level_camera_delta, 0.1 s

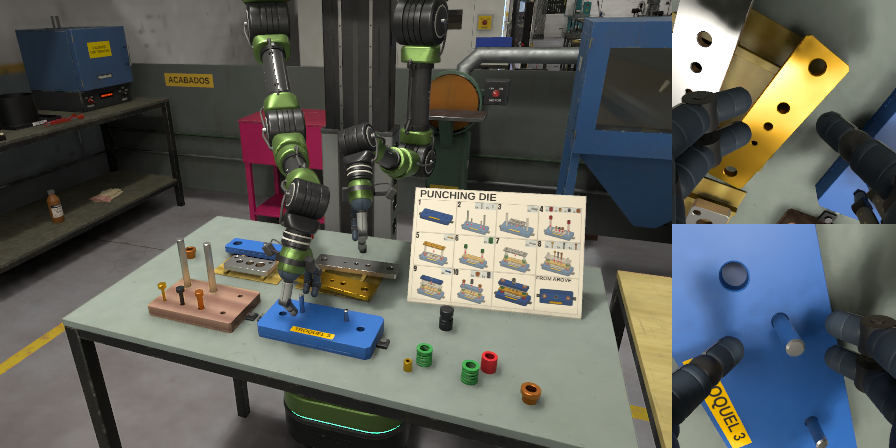R -89 592 943, 6 97 23, 51 -23 83, 49, tips 0 -33 146, 12 33 147, -12 32 147. L 47 518 1088, 0 100 0, 4 0 -100, 39, tips 0 28 146, 12 -27 147, -12 -27 147. Base. Camera 1540, -1 40 92, 100 2 0

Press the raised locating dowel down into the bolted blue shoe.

R501488502500500500501t500500500i500499500m500500500 L500500500500500500499i500501500m500500500 B500500500
